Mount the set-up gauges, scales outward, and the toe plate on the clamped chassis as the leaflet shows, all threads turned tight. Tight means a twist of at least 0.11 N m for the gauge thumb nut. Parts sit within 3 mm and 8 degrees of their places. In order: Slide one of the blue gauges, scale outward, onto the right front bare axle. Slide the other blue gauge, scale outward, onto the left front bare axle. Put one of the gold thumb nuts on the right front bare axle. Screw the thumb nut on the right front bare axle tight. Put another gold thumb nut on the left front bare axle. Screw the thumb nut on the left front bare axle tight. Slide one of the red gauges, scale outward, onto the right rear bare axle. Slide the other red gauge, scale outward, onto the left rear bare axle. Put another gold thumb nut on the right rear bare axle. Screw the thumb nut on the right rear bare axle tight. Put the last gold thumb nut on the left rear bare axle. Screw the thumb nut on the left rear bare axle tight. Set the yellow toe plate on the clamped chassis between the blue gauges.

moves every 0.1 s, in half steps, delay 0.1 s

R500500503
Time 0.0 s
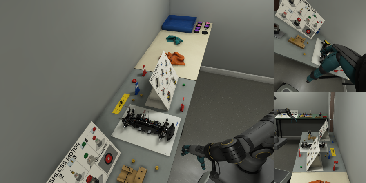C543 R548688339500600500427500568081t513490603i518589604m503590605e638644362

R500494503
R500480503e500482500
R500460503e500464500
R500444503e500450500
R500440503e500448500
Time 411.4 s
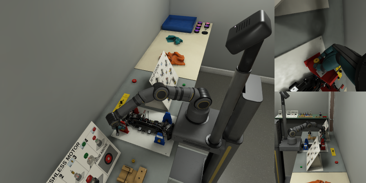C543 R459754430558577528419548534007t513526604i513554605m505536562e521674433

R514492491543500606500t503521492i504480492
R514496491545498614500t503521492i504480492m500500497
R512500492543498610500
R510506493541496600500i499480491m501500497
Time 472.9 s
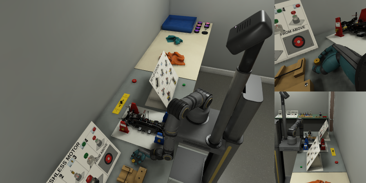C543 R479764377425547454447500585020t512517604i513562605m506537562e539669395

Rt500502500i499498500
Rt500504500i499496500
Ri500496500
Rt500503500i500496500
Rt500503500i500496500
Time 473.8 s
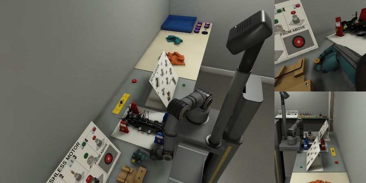C543 R479764377425547453447500585010t513523604i513554605m506537562e539669395

Rt500499500i500499500
Rt501504499i501495498m500500499
Rt501509498i501491497m500500497
R499498503t501512497i502489497
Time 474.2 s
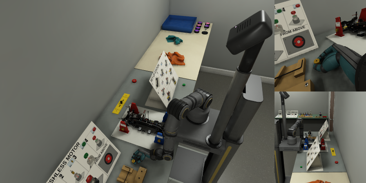C543 R479764377425547453447500585009t513523604i513552605m506537562e539669395

R499490503m500500497
R499482503t501512497i502489497m500500497
R501468502
R501458502i501489496m500500497
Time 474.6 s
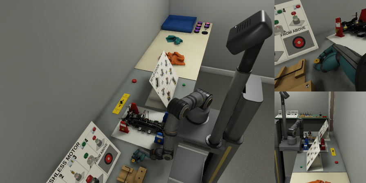C543 R479762377425547453447500585007t513525604i514551605m506537558e540667396

R501458502t501511497
R499468503
R499482503m500500498
hold
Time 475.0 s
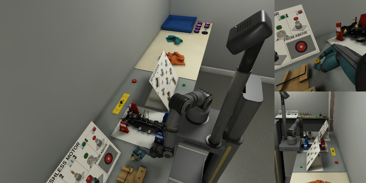C543 R479756377425547453447500585007t513525604i513551605m506537555e541662398

hold
Rm500501498
hold
R501496502
R500486500
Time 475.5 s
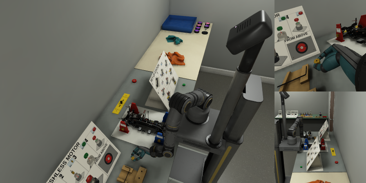C543 R479755377425547453447500585007t513525604i513551605m506538552e542661398

R500470500
R501444502
R499418503
R499400503
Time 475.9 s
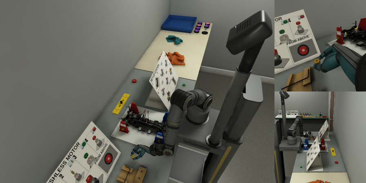C543 R479748377425547453447500585007t513525604i513551605m506538552e543657400

R499398503
R499418503
R499444503
R499470503
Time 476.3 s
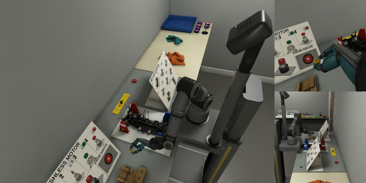C543 R479731377425547453447500585007t513525604i513551605m506538552e552644409

hold
hold
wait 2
B500499500
B500497500
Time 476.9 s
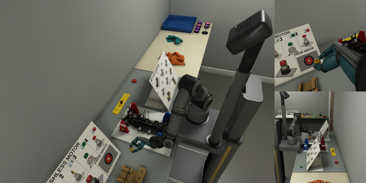C543 R479730377425547453447500585007t513525604i513551605m506538552e553643410

B501496500
R501498502 B501494500
B501493500
B501491500
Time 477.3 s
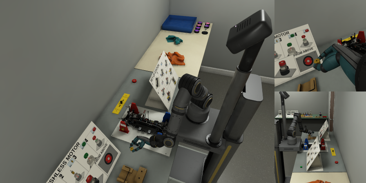C543 R479730379425547453447500585007t513525604i513551605m506538552e553643411

B502491500
R499500503 B502490500
B502490500
B501490501
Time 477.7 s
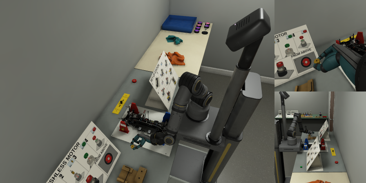C543 R480730382425547453447500585007t513525604i513551605m506538552e554643415

B501490501
B501491500
B502492500
B501493500
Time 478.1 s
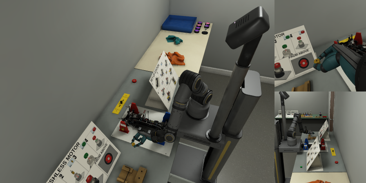C543 R481730387425547453447500585007t513525604i513551605m506538552e555643420

B501495500
B500497500
hold
hold
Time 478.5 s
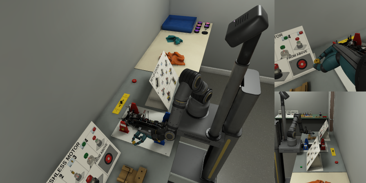C543 R482730388425547453447500585007t513525604i513551605m506538552e556643421

hold
hold
hold
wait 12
R499470503
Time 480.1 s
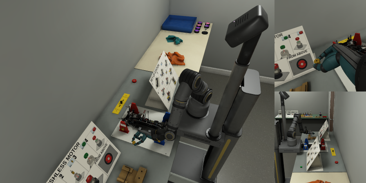C543 R482730388425547453447500585007t513525604i513551605m506538552e556643421

R497444504497500499500
R484432503487502495500
R467444505471502489500
R446468508455504484500
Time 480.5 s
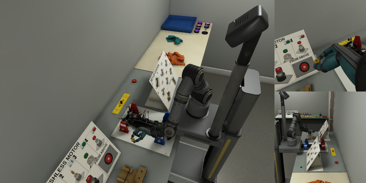C543 R480721388425546452448505585007t513525604i513551605m506538552e559639425

R433490512444504480500
R427504519438506476500
R426508526437508474500
R430506535437510470500
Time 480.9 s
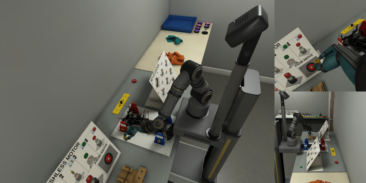C543 R467719390429535438455544577007t513525604i513551605m506538552e557638432

R437506545439512469500
R442504556442514466500t502511497
R449504566444516462500
R456504576447520459500
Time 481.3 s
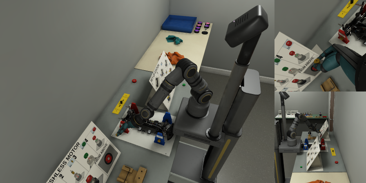C543 R456720399430526434474577558007t513525604i513551605m506538552e553639438

R465502585451522457500
R477500593454524455500e488508494
R487502603458526453500
R500504613463528449500
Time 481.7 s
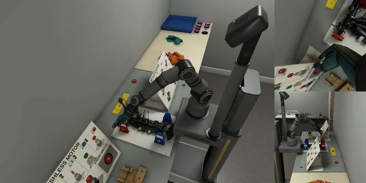C543 R451721415427526437504594534007t514525604i513551605m506538552e551640437

R511504617466530447500
R523502620472532445500
R534502623474532446500
R544498625478534444500
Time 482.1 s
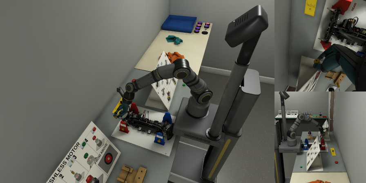C543 R453722433426537444536592514007t514525604i513551605m506538552e548642441

R552496624481536445500
R562494621484538443500
R570490620487538444500
R577486616491538443500
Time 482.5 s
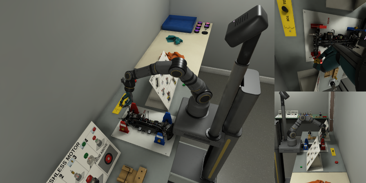C543 R465722459432559457569572490007t514525604i513551605m506538552e544644448

R581486610491538444500
R577500598493536448500
R568522583495530456500
R548558559496520469500
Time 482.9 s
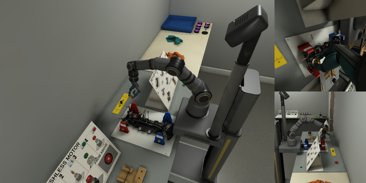C543 R477721476443575467582549472007t514525604i513551605m506538552e543646452

R528592536498512481500
R513620514501506493500e459548506
R505630502503502501500
R500612491506500513500
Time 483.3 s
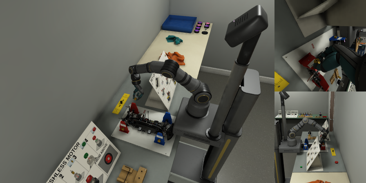C543 R483738482450581470585539465007t514525604i513551605m506538552e536652456

R498588486510500522500
R498556486512500525500
R498534487509500520500t500512496
R499514494506500513500
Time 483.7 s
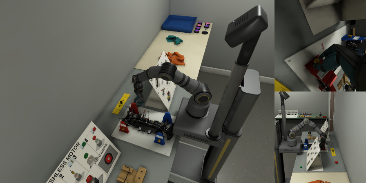C543 R482753480441576474580551467007t514525604i513551605m506538552e533656455

hold
hold
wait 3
R502500499
hold
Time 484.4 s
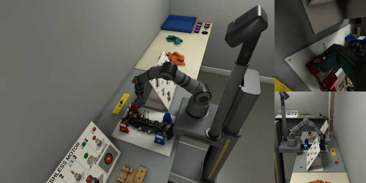C543 R482754479438574475578555468007t513525604i513552605m506538552e534655454

hold
hold
R499498503498500501500
R495498504496500502500
R494498501
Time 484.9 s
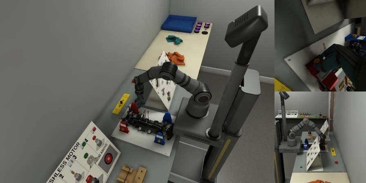C543 R482754479438574475577555468007t513525604i513552605m506538552e534655454

R496500495
R497500493
R497500493
R497498493
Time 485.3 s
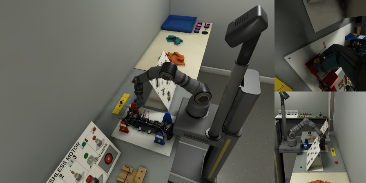C543 R481754478437573474577555467007t513525604i513552605m506538552e534655454

R497498495499500498500
R497498495496500491500
R498498496492500479500
R496496497484500461500
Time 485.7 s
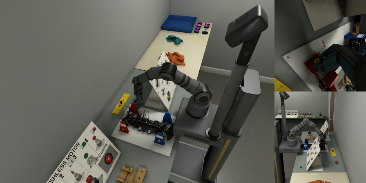C543 R480754477439575473579552467007t513525604i513552605m506538552e534656454

R494496501477500447500
R493496503473500438500
R491496504473500438500
R492498502478500449500
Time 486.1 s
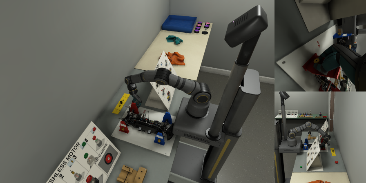C543 R480754476470587461591514461007t513525604i513552605m506538552e525673461

R494498501482500462500
R496498500490500478500
hold
hold
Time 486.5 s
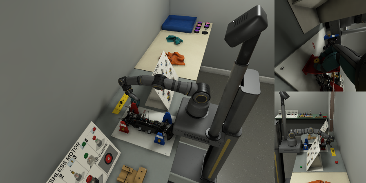C543 R480754477486588454592494461007t513525604i513552605m506538552e524686467

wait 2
R501498502
R502498504
R503498505
R503498507
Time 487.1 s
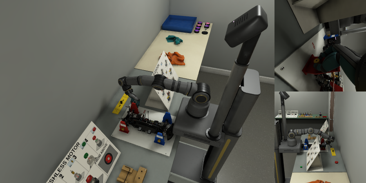C543 R480754477486588454592494461007t512526604i513552605m506538552e524687468

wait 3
Rt501505499i501494499
Rt501500500i500499500
Rt500499500i500501500
Rt500499500i500501500
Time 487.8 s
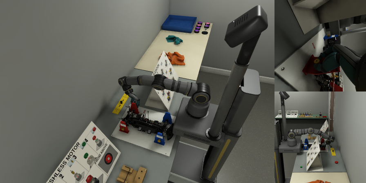C543 R480754477486588454592495461009t512524604i513553606m506538552e524687468

Rt500498500i500502500
Rt500497500i500503500
Rt501495500i500505499m500499504
Rt501497500m500499505
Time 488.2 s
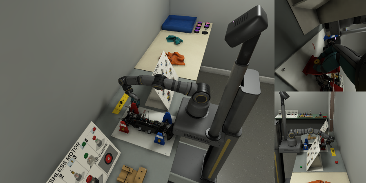C543 R480754477486588454592495461013t512522604i513556606m506538552e524687468

Ri500503500m499500505
Rm499500505
R500500500503500505500m500500505
R502498495509500514500m500500502
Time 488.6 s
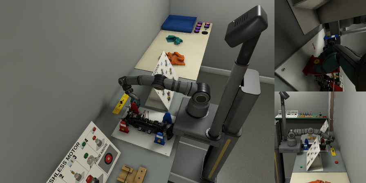C543 R480754477486588454592495461016t512520604i513560605m505537559e524687468

R505498491518500529500m500500502
R509498491526500545500
R511498495530500559500
R512500497532502569500m500500501e551378434
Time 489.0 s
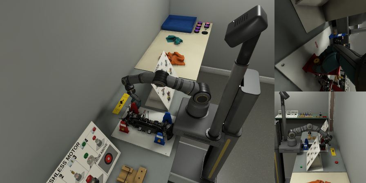C543 R480754476463587466590523462016t512519604i513560605m505537562e527668458

R512502497531502565500t500504501i500494500
R511504499527502553500
R507502501516502524500t500504500i500494500
R504500503498502487500t500505500i500496500
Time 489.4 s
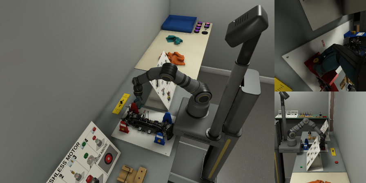C543 R481754476436574479576557468010t512523605i513554606m505537562e535653451

R495496504481500451500t500504499i500496499
R492496506470500428500t501511497i502489496m500500498
R490498507468500418500t502518494i503482493m500500497
R489500505470500428500t503521492i504479491
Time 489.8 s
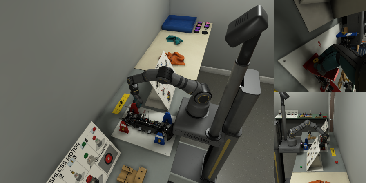C543 R480754476459586470588529463006t512526604i513552605m505537561e529662454

R493502503480500448500t502514496i503486495m500500499
R499502503491500480500t501503499i501497499m500500501
R503502501503500512500t500499500i500501500m500500502
R508502498516500539500t500498500i499502500
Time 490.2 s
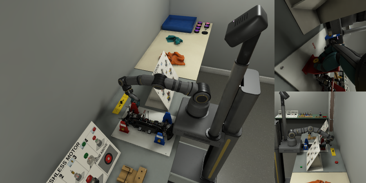C543 R480754477483590461592500461007t512526604i514552605m505537560e523682464

R512502497525500557500t501498500i500502500
R514502496528500569500t500497500i500502500
R513502498528500569500t501505499i500495499
R511504499525500557500t502515496i502486496m500500498
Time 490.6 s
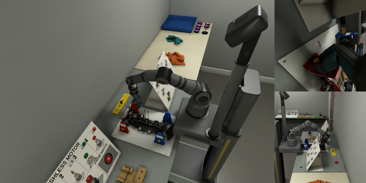C543 R480754476452583473585537464010t512523604i513555605m505537562e529664456

R507502501516500534500t502522493i503479492m500500497
R504500503502502499500t502521492i503480491
R498498505486500465500i504480492m500500497
R494496507474500435500
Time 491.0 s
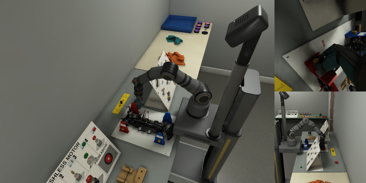C543 R480754476439576479578553467005t512527604i513551604m505537559e535654452

R490496507467500421500t503521492m500500497
R489498505470500423500
R491500504475500439500t502517494i503484493
R497502504488500470500t501506498i501493498m500500501
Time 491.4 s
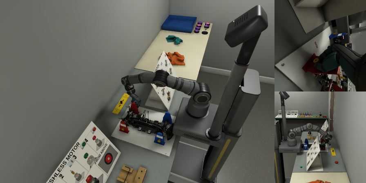C543 R480754476477590464592508461005t512527604i513552605m506537556e525672460

R503502501498500501500t500499500i499500500
R508502498513500532500t500498500i500501500
R512502497520500552500t500498500i500501500e528386438
R514502496527500567500t500498500i500502500e544374433
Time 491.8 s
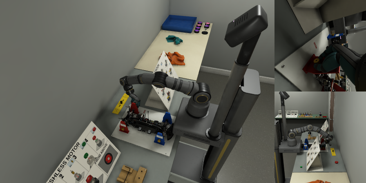C543 R480754476470589466591516462009t512524604i513554605m506537557e526671459

R513502498530500572500t501502500i500498499m500499505
R511502499527500562500t502511498i502489497m500499504
R509502500521502545500t503519494i503481493m499500500
R505500502506502508500t503521492i504479491m500500497
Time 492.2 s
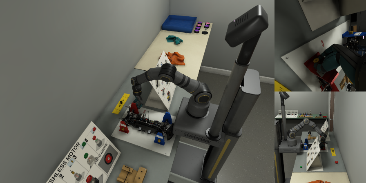C543 R480754476439576478578553467006t513526604i513553605m506536560e533656453

R502498504490500474500t502520492
R494496507476500440500i503480492m500500497
R493496508468500422500t502520492
R491498509469500420500m500500497
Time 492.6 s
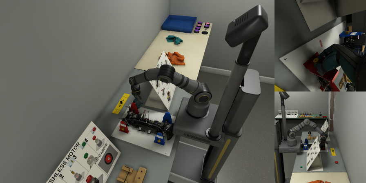C543 R480753476458586471588530463004t512528603i517552605m505536556e528664456

R492502506472500431500t503518493
Rt501509497i498489496m500500499
R504504503496500491500t500499500i499500500m500500502
R507502501508500523500t500499500i500501500m500500502
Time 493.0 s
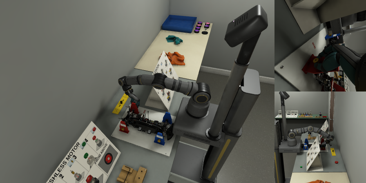C543 R479754476484590460592499461005t512527603i517553605m505536554e524681464

R511502499520500546500t501499500i501502500
R512502497527500562500t501499500i501502500
R514502496531500571500t501498501i500502500m500500502
R513502498529500566500t502507499i497493498m500500505
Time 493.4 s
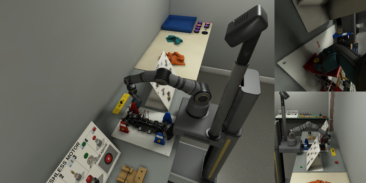C543 R480754476458586471588530462009t512525604i518555606m505536556e527667458

R511504499524500551500t502516495i498484494m500500502e546432472
R507502501509500520500t503521492i500479491m500501498e517476485
R502498504494500483500m500500497
R498496505479500450500i502482493m500500497
